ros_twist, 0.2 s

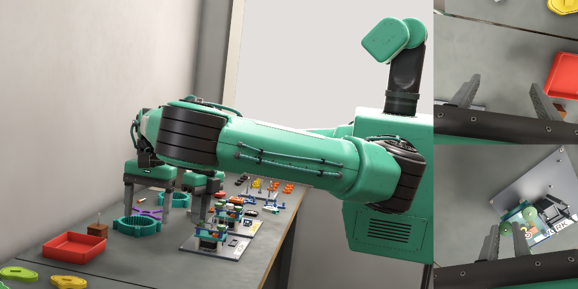R 498 -9 89, 0 0 -100, -43 -90 0, 21. L 578 162 128, 0 0 -100, 100 0 0, 80. Base. Camera 155 1282 493, 24 -96 -15, -96 -25 10

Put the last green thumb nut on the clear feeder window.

right_twist: {linear: {x: 0.000, y: 0.000, z: 0.000}, angular: {x: -0.01, y: -0.01, z: -2.23}}
right_gripper: {position: 0.017}
left_twist: {linear: {x: 0.000, y: 0.000, z: 0.000}, angular: {x: 0.00, y: 0.00, z: 0.00}}
left_gripper: {position: 0.080}
cmd_vel: {linear: {x: 0.000, y: 0.000}, angular: {z: 0.00}}
